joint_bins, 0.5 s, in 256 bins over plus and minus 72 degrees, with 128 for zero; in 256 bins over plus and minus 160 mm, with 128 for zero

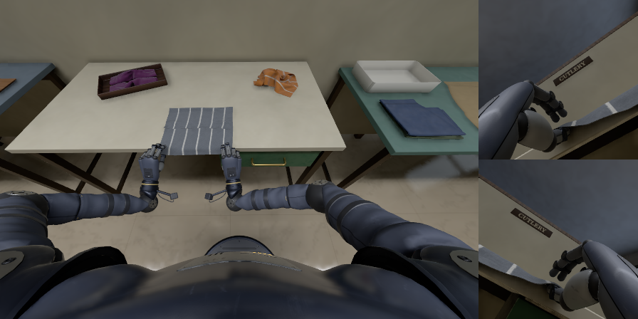R joints 41 7 -106 72 -74 -92 122, 526 58 849, 97 13 -21, 20 3 98, 11, tips 16 35 123, 24 60 125, 6 62 125, -10 40 65, -21 39 59. L joints 44 55 -111 85 -82 -92 154, 523 326 850, 98 -7 -20, -20 2 -98, 13, tips 15 -33 124, 24 -61 125, 6 -61 125, -10 -40 66, -21 -39 60. Torso joints 705. Base. Head 0 57. Camera 120 0 1402, 54 0 -84, 0 -100 0

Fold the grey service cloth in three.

127 127 128 126 127 128 129 1 128 133 128 128 122 129 128 123 129 129 128 128 128 128 128 127 127 128 126 128 127 129 1 128 124 128 128 133 128 128 133 128 128 128 128 128 128 128 128 128 128 128 128 128
